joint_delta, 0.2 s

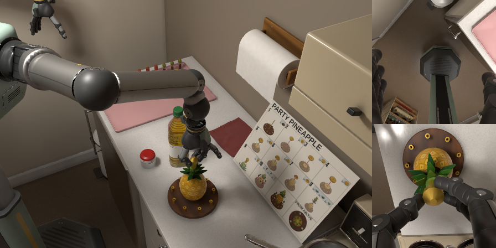R joints 58 125 -83 98 -67 15 108, 143 -710 214, 2 1 -100, 76 -65 1, 21, tips 0 -20 144, 23 9 147, 0 19 146, -23 83 143. L joints 123 19 -125 92 -66 30 -110, 570 124 308, 0 0 -100, 0 -100 0, 126, tips 0 76 145, 23 -74 147, 0 -74 147, -23 -74 147. Torso joints 920. Base. Camera -616 -944 1113, 69 24 -68, 33 -94 0

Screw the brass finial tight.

R530500493499476489702485t500511496i500491496m500489496r500500500 L500500500500500500500500 B500500500
